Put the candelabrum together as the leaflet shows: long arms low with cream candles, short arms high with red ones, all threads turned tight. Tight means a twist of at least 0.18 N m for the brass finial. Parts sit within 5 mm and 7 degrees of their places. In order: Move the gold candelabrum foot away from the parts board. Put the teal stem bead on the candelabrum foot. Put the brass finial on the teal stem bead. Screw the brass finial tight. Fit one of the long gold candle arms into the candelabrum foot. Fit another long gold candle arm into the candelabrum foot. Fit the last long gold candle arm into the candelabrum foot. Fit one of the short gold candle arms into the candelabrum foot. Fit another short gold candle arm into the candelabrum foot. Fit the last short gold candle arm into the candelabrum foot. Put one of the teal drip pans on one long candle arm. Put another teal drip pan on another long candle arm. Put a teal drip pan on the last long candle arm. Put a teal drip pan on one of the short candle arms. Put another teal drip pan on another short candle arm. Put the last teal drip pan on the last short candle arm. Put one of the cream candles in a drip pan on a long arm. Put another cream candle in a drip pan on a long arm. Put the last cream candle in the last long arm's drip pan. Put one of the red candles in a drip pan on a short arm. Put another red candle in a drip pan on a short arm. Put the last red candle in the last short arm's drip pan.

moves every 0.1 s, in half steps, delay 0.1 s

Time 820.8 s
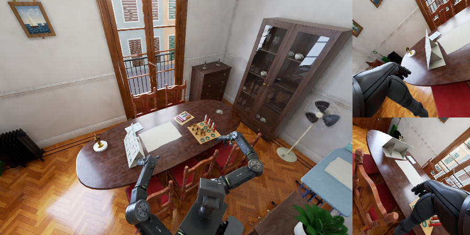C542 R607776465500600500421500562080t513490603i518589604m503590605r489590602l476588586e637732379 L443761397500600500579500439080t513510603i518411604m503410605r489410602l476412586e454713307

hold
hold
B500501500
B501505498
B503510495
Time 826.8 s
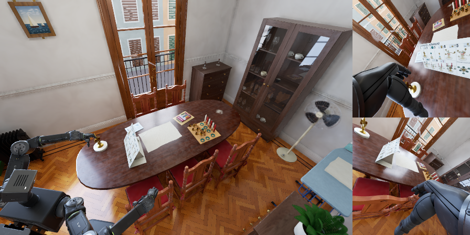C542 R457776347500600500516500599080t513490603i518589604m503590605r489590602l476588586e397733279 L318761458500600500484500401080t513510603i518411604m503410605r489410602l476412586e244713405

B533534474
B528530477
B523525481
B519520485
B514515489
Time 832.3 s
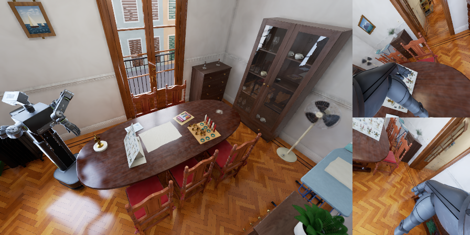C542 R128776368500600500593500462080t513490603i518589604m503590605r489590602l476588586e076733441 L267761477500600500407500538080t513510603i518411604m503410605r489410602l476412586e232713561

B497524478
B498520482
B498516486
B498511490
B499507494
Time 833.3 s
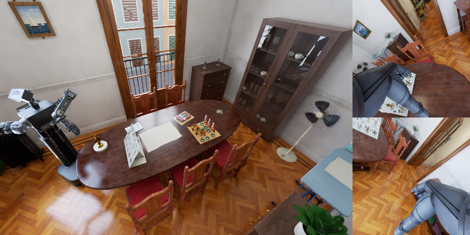C542 R119776379500600500590500456080t513490603i518589604m503590605r489590602l476588586e072732457 L266762479500600499410500544080t513509604i518412605m503412605r490411602l476413586e237713567

L517556577461498519500t500492502i500505501m500504500r500506500l500504502
L523574599449498524500t500477501i500511501m500506500r500506500l500505502
L524590613441498528500t500497500i500503500l500499500e548572670
L522596617439500530500t500488500i500507500m500505500l500502501e536594677
L520600619437500532500t500508499i500497499m500502500e520614677
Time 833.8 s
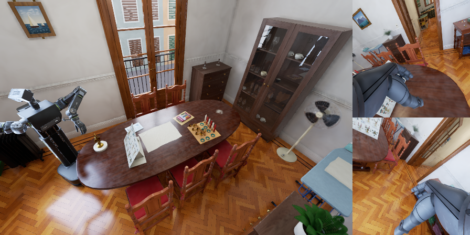C542 R119776379500600500590500456080t513490603i518589604m503590605r489590602l476588586e072733457 L271777497484592465410501543057t513493606i518425606m503422605r490422602l476418589e247724597

L518602619435500532500i500498499e502630670
L520604619435498532500
L518604617437500532500t500503499
L522598609441498528500
L523588601443496524500e472534555
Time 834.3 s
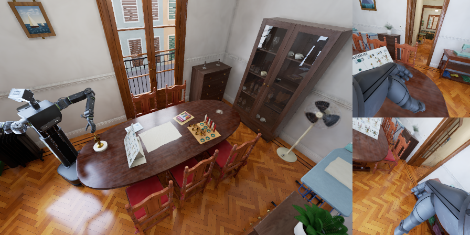C542 R119776379500600500590500456080t513490603i518589604m503590605r489590602l476588586e072733456 L275798520466561429410499543063t513499605i518423605m503423605r490422602l476420590e244748628

L521586595445496522500e481538537
L517596597445500524500e487566530
Re500500500 L513610596447502526500e493594518
L513622592449500524500e498608502
L511630582455500521500e503616484
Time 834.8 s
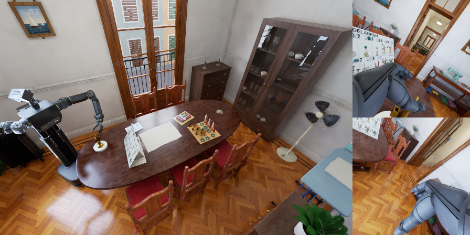C542 R119776379500600500590500456080t513490603i518589604m503590605r489590602l476588586e072733456 L279818539460523411409500541063t513499604i518423605m503423605r490422602l476420590e242763633

L510636566463498517500e505624466
L506640550472498513500e504624450
L501638532480498509500
L499622520
L498596508
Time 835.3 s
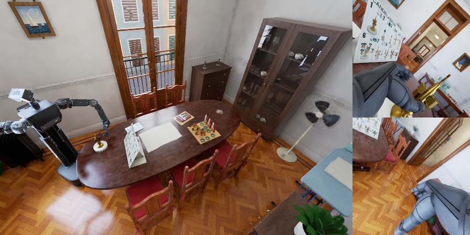C542 R119776379500600500590500456080t513490603i518589604m503590605r489590602l476588586e072733456 L281845549459501409409500541063t513499604i518423605m503423605r490422602l476420590e243788622

L498564502
hold
hold
L500502500
hold
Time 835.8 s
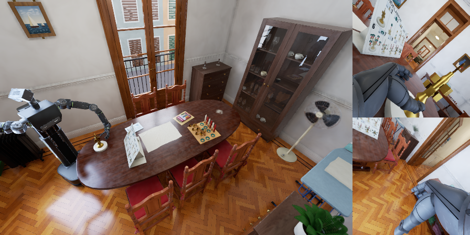C542 R119776379500600500590500456080t513490603i518589604m503590605r489590602l476588586e072733456 L281854549459500409409500541063t513499604i518423605m503423605r490422602l476420590e242795617

hold
L491504482
L483510463498500500500
L476514445
L472516437
L470510433
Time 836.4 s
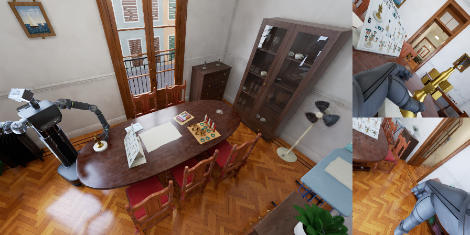C542 R119776379500600500590500456080t513490603i518589604m503590605r489590602l476588586e072733456 L278856541459500409409500541063t513499604i518423605m503423605r490422602l476420590e242797614

L468506433t500497500i500504500m500503500r500503500l501508502
L470502437t500494500i500507500m500505500r500505500l501510502e507506478
L472500441m500505500r500505500
L476498447t500495500i500506500m500505500r500505500l500505500
L479498457t500495500i500506500m500505500r500505500l500504500
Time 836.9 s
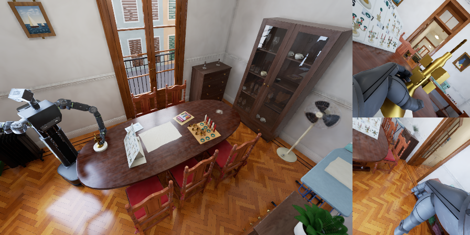C542 R119776379500600500590500456080t513490603i518589604m503590605r489590602l476588586e072733456 L272857528459500409409500541051t513493604i518430605m503428605r490427602l477431592e243799610

L485498471t500495500i500505500m500505500r500505500l500504500
Lt500495500i500505500m500505500r500505500l500504500
Lt500496500i500505500m500505500r500505500l500504500
Lt500496500i500504500m500505500r500505500l500504500
Lt500496500i500504500m500505500r500505500l500504500
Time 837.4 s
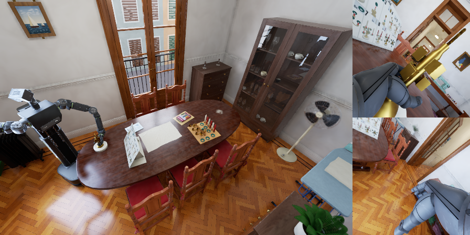C542 R119776379500600500590500456080t513490603i518589604m503590605r489590602l476588586e072733456 L270857524459500409409500541036t513486604i518438605m503436605r490435602l477437592e243800609

Lt500496500i500504500m500505500r500505500l500504500
Lt500496500i500504500m500505500r500505500l500504500
Lt500496500i500504500m500505500r500505500l500505500
Lt500496500i500504500m500505500r500505500l500505500
Lt500496500i500504500m500505500r500505500l500505500
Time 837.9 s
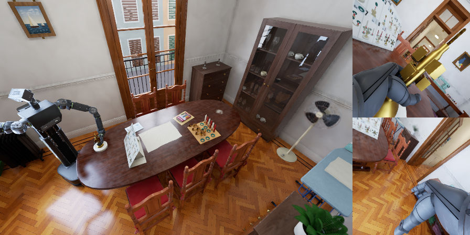C542 R119776379500600500590500456080t513490603i518589604m503590605r489590602l476588586e072733456 L270857524459500409409500541024t513481604i518444605m504444605r490443602l477444592e243800609

Lt500496500i500504500m500505500r500505500l500505500
Lt500495500i500504500m500505500r500505500l500505500
L498498504t500495500i500504500m500505500r500505500l500500499
Lt500495500i500504500m500505500r500505500l500499500
Lt500495500i500504500m500505500r500505500
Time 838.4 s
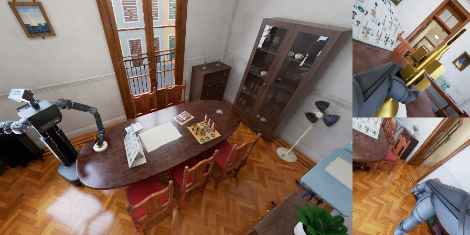C542 R119776379500600500590500456080t513490603i518589604m503590605r489590602l476588586e072733456 L270857524459500409409500541010t513474605i518450605m504452606r490451602l477447592e243799609

Lt500495500i500504500m500506500r500505500
Lt500495500i500504500m500505500r500505500
Lt500495500i500505500r500504500
Lt500495500i500499500r500500499
L498492504t500495500i500499500
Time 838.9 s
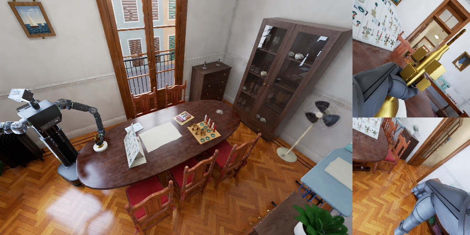C542 R119776379500600500590500456080t513490603i518589604m503590605r489590602l476588586e072733456 L270857524459500409409500541000t513467605i518454606m504458606r489456602l477446592e243799609

L496482504t501484493i499510496m500505497r500503499l500502499
L498466504t504470482i499520491m501510494r501503499l500503499
L498450502t507463471i498526486m501514492r501506497
L500434502t508466473r501507497
L500426502r501505498l500501500
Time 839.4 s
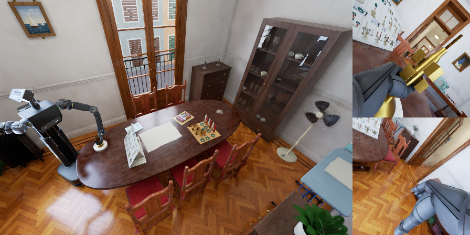C542 R120776379500600500590500456080t513490603i518589604m503590605r489590602l476588586e072733457 L270852525460498409409499540000t512459601i517457605m504459605r489458601l477449591e244796613

L498436500
L496448500l500501500
hold
hold
hold
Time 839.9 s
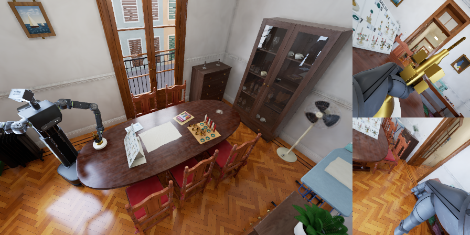C542 R120776379500600500590500456080t513490603i518589604m503590605r489590602l476588586e072733457 L270844525460497409409499540000t512459601i517457605m504460605r490458601l477450591e244792617

hold
L498488500
R494492502e502492498 L498484500e506480498
R494482502e502480498 L498472500e506470498
R494466502e502464498 L498458500e504456500
R494452502e502454498 L498442502e502444506
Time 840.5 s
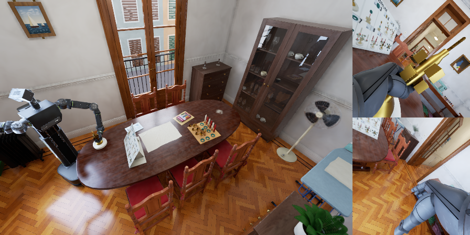C542 R120774379500600500590500456080t513490603i518589604m503590605r489590602l476588586e072730457 L270842524459497409409500541000t512459601i517457605m504460605r490458601l477450591e244789616

R494438502e502446498 L498428502e502434510
R494436502e502442498 L496426502e502432510
R496438502e502442498 L496428502506500494500e502432508
R496442502e502442498 L496434500e502436504
R496444502e502444498 L498436500e502436504
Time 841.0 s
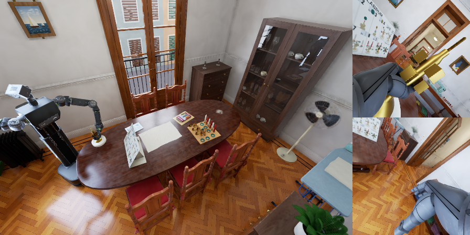C542 R120762379500600500590500456080t513490603i518589604m503590605r489590602l476588586e072718457 L270830525459497409409500541000t512459601i517457605m504460605r490458601l477450591e244777617

R494446502e502446498 L498436502506500496500e502438504
R494446502e502446498 L496438502508500496500e502438504
R494444502e502444498 L496436502e502438504
R494444504e502444498 L496434502e502438502
R494444502e502444498 L496434502e502438502
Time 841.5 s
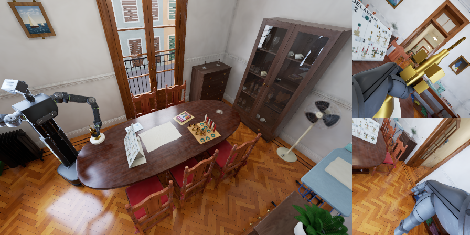C542 R120750379500600500590500456080t513490603i518589604m503590605r489590602l476588586e072707457 L270818524459499409409500541000t512459601i517457605m504460605r490458601l477450591e244765618

R494444502e502444498 L496434502e502438502
R494444502e502444498 L496436502e502438500
R494450502e500446498 L498440502506500494500e502442496
R494462502e500454498 L498452502e502452494
L496468502e504472494
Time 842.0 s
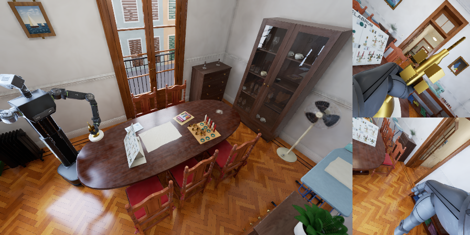C542 R120739379500600500590500456080t513490603i518589604m503590605r489590602l476588586e072695457 L270807524459499409409500541000t512459601i517457605m504460605r490458601l477450591e244754617

Le502488494
hold
hold
R494496504
hold
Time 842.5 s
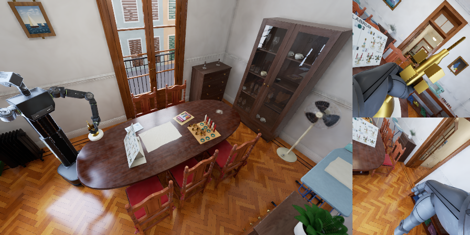C542 R120737379500600500590500456080t513490603i518589604m503590605r489590602l476588586e072694457 L270806524459500409409500541000t512459601i517457605m504460605r490458601l477450591e244752617

hold
L505478518506492496500
L517468537506482496500
L530454561506470496500
L537446577506462494500
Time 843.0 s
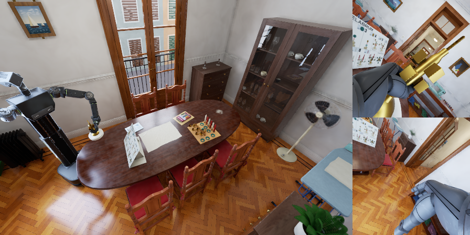C542 R120737379500600500590500456080t513490603i518589604m503590605r489590602l476588586e072694457 L272803527465500406406500535000t512459601i517457605m504460605r490458601l477450591e243750622

L541440587506458494500
L541436589504456494500e470462565
L543436587504456494500
L543436585504456496500
L543438583506456496500
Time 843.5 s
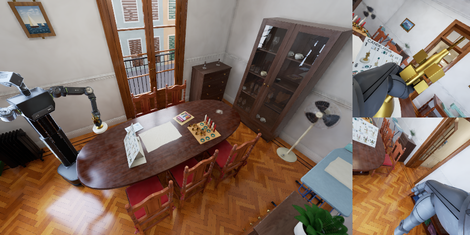C542 R120737380500600500590500456080t513490603i518589604m503590605r489590602l476588586e072694457 L283793545496500400400502504000t512459601i517457605m504460605r490458601l477450591e235743637

L541438583506456496500
L541438583506454496500
L541438583506454496500
L543436583506454496500
L543438581506454498500
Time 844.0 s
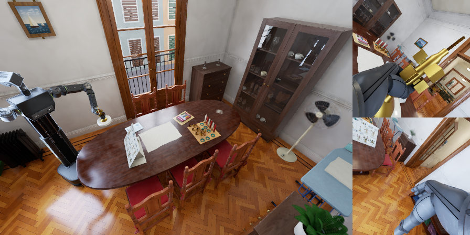C542 R120737380500600500590500456080t513490603i518589604m503590605r489590602l476588586e072694457 L294782563528500404404503472000t512459601i517457605m504460605r490458601l477450591e229736645

L543438581506456498500
L539440577506458498500
L532446565506464498500
L522456547506472500500
L511470526506482500500
